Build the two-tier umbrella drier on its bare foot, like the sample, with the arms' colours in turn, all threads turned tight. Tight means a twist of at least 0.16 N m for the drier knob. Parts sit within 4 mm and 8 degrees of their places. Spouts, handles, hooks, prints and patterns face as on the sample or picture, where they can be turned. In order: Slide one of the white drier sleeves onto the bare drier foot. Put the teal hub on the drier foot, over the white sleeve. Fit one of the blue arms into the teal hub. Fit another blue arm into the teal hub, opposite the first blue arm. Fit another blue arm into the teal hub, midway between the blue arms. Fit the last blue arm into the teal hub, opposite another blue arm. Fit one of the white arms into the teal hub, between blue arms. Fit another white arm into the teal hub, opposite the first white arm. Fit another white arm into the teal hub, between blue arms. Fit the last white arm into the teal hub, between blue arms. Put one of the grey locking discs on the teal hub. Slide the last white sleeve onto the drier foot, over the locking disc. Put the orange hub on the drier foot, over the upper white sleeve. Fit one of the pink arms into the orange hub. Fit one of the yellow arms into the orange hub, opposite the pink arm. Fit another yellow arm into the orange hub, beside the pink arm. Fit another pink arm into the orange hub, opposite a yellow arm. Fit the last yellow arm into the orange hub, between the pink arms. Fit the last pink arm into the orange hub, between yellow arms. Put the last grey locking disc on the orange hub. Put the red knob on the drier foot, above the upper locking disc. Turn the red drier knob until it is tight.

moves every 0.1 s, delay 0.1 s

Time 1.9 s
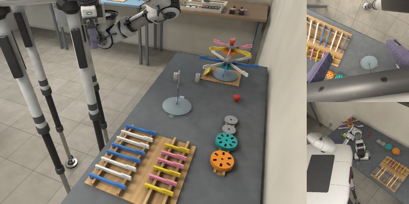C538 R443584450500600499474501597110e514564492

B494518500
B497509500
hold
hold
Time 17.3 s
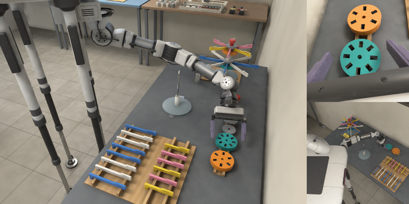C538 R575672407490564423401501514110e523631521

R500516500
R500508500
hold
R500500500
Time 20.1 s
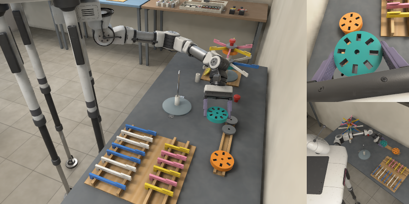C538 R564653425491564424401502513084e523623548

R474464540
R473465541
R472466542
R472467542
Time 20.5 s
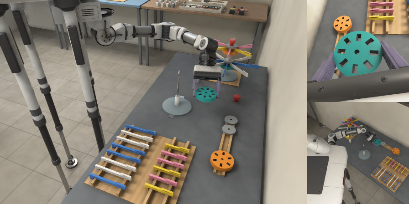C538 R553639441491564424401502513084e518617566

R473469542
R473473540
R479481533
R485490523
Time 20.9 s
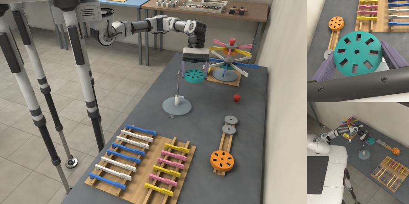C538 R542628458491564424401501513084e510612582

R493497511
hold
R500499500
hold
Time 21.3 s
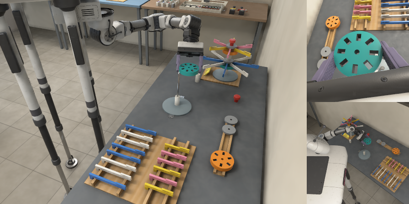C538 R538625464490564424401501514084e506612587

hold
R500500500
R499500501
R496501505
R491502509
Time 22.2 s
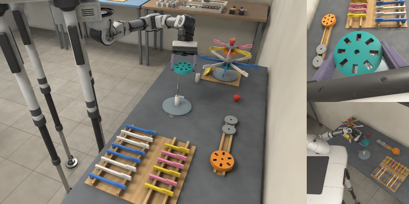C538 R532627470490564424401501514084e501614593

R493503507
R497504502
R499505500
R500506500
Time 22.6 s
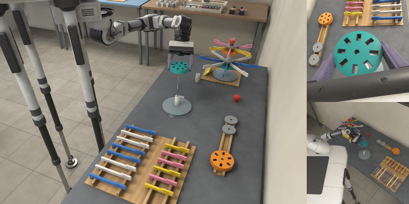C538 R529629473490564424401501514084e497616596

R500507500
R500507500
hold
hold
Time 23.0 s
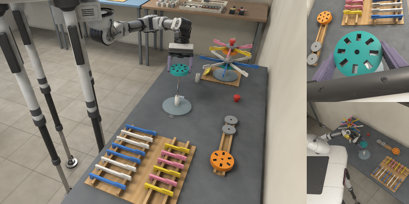C538 R529631473490564424401501514084e497617596

hold
R501509500
R501519500
R500533500
R500542500
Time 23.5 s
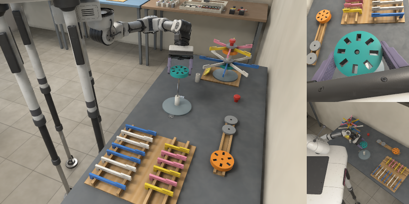C538 R529635473490564424401501514084e496619597

R500548500
R500548500
R500546501
R500541501
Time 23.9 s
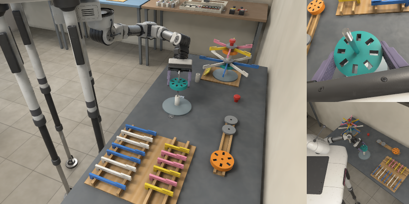C538 R529653473490564424401501514084e493629597

R500530500
R500518500
R500508500
hold
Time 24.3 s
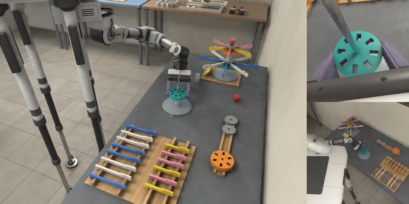C538 R530666473490564424401501514084e491635596

hold
R500500500500500500526
hold
hold
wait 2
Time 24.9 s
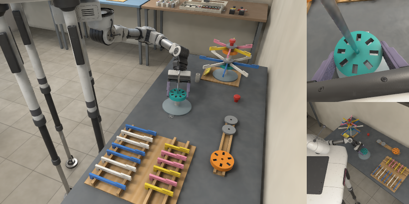C538 R530667473490564424401501514089e491635596

hold
R500499501
R501494506
R502488512502498500500
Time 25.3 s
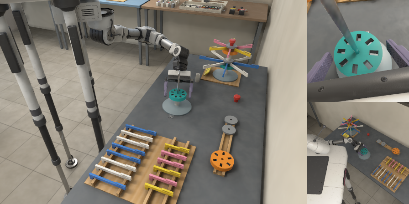C538 R530667473490564424401501514110e491635596

R500483517509490499500
R496480518516483499500
R490479515519478500500
R483481510520476502460
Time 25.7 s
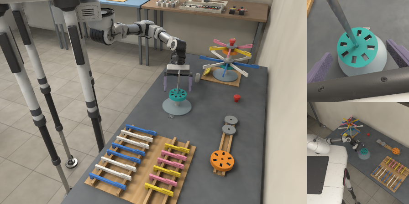C538 R529661479499572431400501502110e490623601

R475484502520476504460
R469487495520476505460
R464491486519476507500
R460495478519476509460
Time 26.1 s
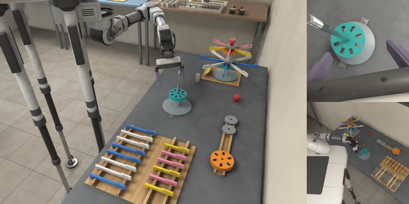C538 R520654481515588455405501470106e497597596

R458500470517477510460
R458503464516477511460
R458506459514478511465
R460508456513480511500
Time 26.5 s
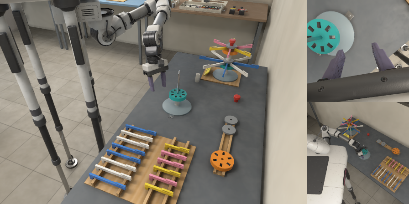C538 R503653470513598483419500442048e514580567

R462511454511482511500
R463512452509483512500
R464514451508484512500
R466516452508484512500
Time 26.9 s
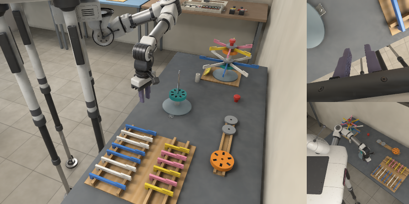C538 R488657451499600500437500422028e522579533

R469519455507485511500
R474522461505486511500
R483526474503489508500
R491527487502493506500
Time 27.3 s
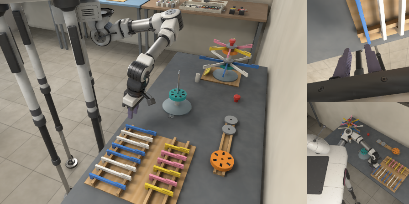C538 R475664433483598509455500411028e522588509

R497525495
R500521499500499501500
R500513500
hold
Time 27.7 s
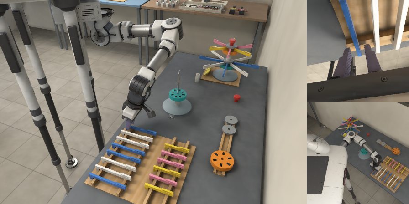C538 R473674430477597510461500408028e522595504

hold
hold
R500500500500500500472
hold
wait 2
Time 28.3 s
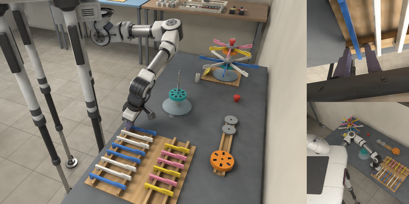C538 R473676430477597509461500408028e522596504

hold
hold
hold
hold
R500496500
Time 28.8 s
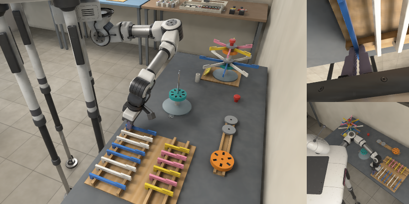C538 R473676430477597509461500408007e522596504

R500489500
R505484504
R513484510
R524486518500500501500e506496528
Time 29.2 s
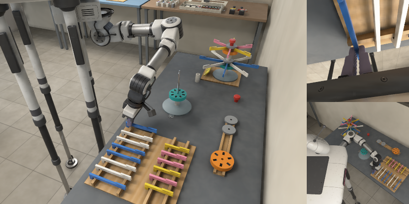C538 R474671431477597509461500408007e522594505

R536487525e507497538
R543487529
R546485528
R547483525
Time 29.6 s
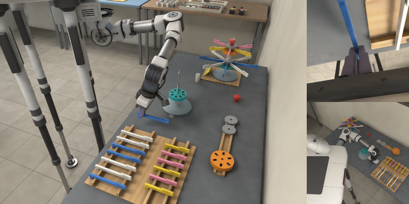C538 R488666441476597509461499408007e524592519

R548481523
R549479521
R548479519500500501500
R548479518
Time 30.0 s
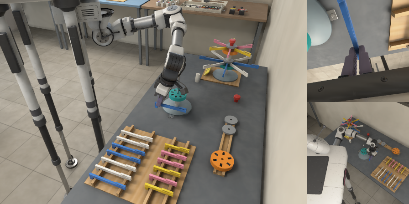C538 R508658450476597509461499408007e524588532

R548480518
R548484523
R545490529501500500500
R539499534
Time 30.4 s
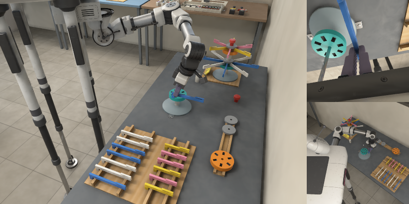C538 R527650458475596509461499408007e523586540

R531507534501500501500
R520512527
R511514516
R503511507
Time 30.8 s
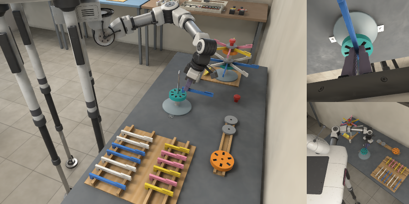C538 R538653470474596510461499408007e522588548

R500506501
R500502500
hold
hold
R500502500
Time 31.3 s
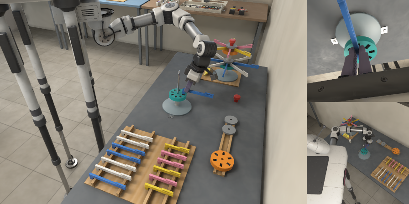C538 R539655471474596510461500408007e522589549

R500504500
R500506500
R500507500
R500508500
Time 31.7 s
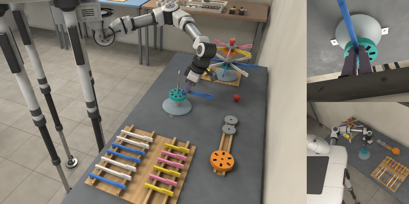C538 R539657471474596510461499408007e523590549

R500508500
hold
hold
hold
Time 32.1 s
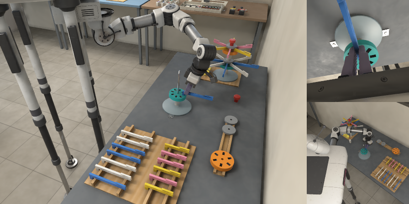C538 R539659471474596510461499408007e523591549

R500505500501500501500
R500508500501500503500
R500510500501500503500
R500510500501500502500
R500509500501500501500
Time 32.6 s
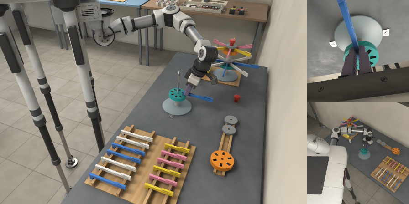C538 R539661471471595511461499408007e523592547

R500508500
hold
hold
R500503500
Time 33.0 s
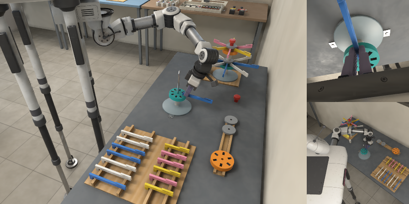C538 R539662471470595513461500408007e524593546

R500500500500500500513
R500499500
hold
hold
R500499500
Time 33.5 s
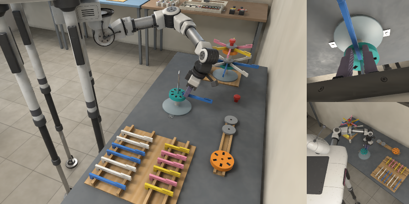C538 R539662471470594513461500408020e524593546

R500492500
R499485499
R495480494499500499500
R488479487
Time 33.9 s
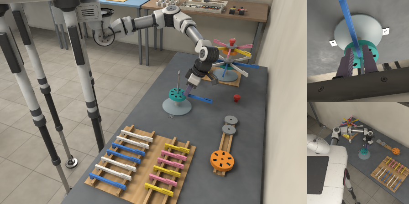C538 R539659471470595513461500408020e523592546

R477481476
R468486466500500499508
R461491460
R459495460500500499500
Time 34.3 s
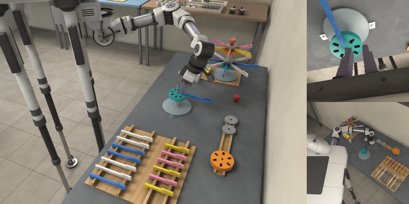C538 R531651462471595512461499408020e523587542

R458499461499500499500
R457503462499500499500
R457506463499500499500
R456508464499500499500
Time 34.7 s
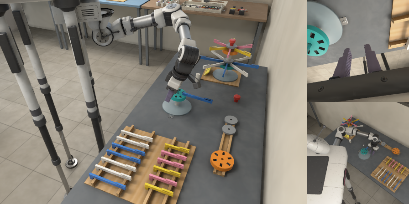C538 R514650446473596511461499408028e524586530

R456510465499500499500
R456511466499500499500e497507463
R456512466
R456512465499500499500
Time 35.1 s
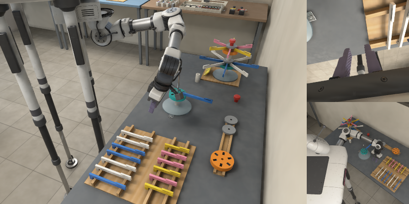C538 R496654432474596510461499408028e523587515

R457512464
R457512464499500499500
R458513464
R459514464499499499500
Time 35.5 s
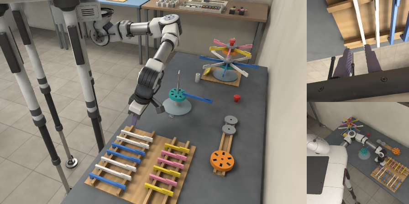C538 R478659418475596510460499408028e519590498

R464515467
R470517473500500499500
R482521483
R491524491
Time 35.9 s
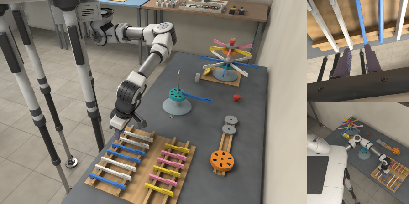C538 R463665405476597509461499408028e511593482

R498524497
R500520499499500500500
R501512500
hold
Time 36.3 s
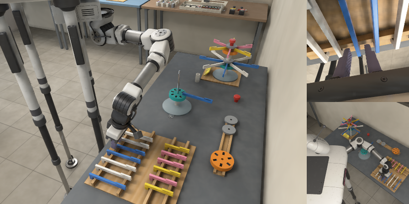C538 R461674402476597509461499408028e509598478

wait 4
R500500500500500500472
hold
hold
hold
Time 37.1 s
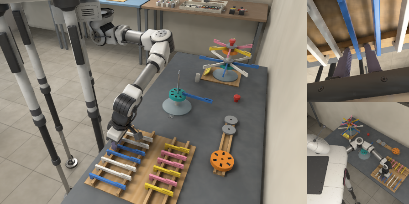C538 R461675403476597509461499408028e510599479

hold
hold
hold
hold
R500496500
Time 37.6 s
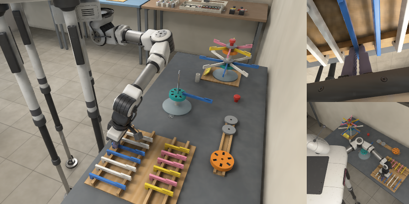C538 R461675403476597509461499408007e510599479

R500489500
R502479504500506500500
R506472510500516500500
R514470520500526500500
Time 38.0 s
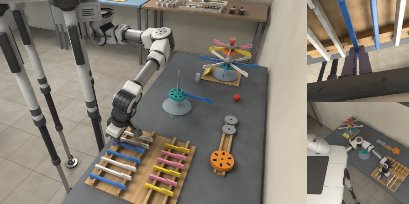C538 R461670404477597510456499410007e510597479

R523471532500535500500
R530474541500540499500
R533477544500543499500
R533480544500546500500
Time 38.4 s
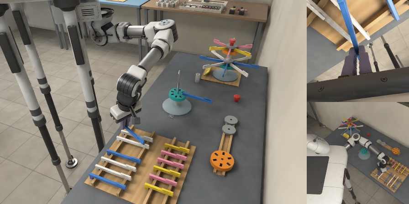C538 R471659417486597518419499441007e513591487

R534483543500548500500
R534485543500549500500
R534486542500549499500
R534487542500549500500
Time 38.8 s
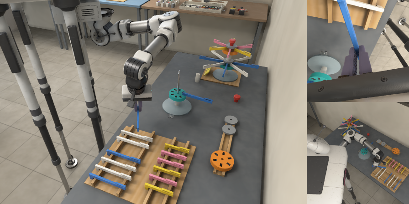C538 R485652434501597523400500504007e519586501

R534489542500549500500
R535492543500549500500
R535494543500548500500
R535496543500547501500e501507568
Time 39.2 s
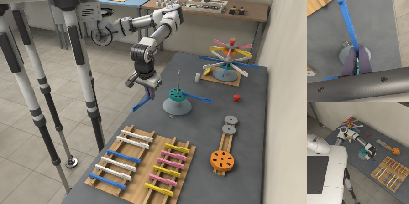C538 R499648451516597516425501566007e523584522

R534498543500546501500e497514572
R533501543500546501500
R532504542500547500500
R528508537501547500500
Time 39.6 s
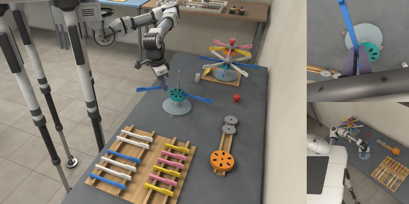C538 R512647468522598504479501598007e522588551

R521512528501545500500
R513515517501536501500
R506515508500522500500
R501511502500511500500
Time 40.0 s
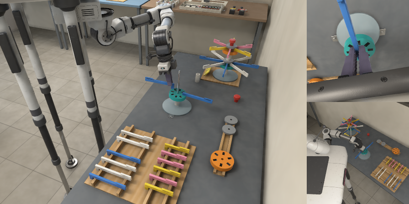C538 R520652479520598492534500594007e515596572

R500505500
hold
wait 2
R500502500
R500504500
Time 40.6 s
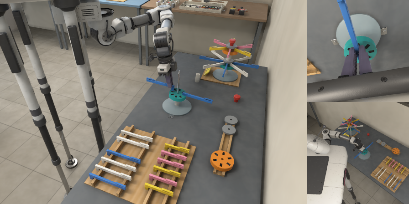C538 R521654479520597491539500592007e514598574

R500507500
R499508500
R498510500499500496500
R498511501497500492500
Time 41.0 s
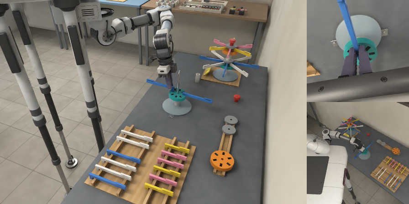C538 R521657479520597491539500592007e514599574

R499508501
hold
R501503500500500500500
hold
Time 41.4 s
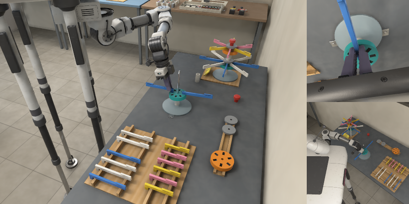C538 R520659479528595488539500592007e514600576

hold
hold
R500505500500500499500
R500507500499500498500
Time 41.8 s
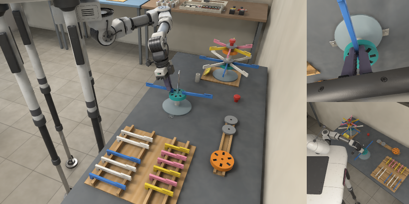C538 R520659479528595488539500592007e513600576

R500509500499500498500
R500509500499500499500
R500509500
R500507500500500500500
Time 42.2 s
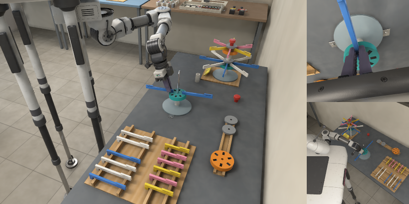C538 R520662479532594486539500592007e513601576

R500506501
hold
hold
R500502500
R500500500501500502500e501503498
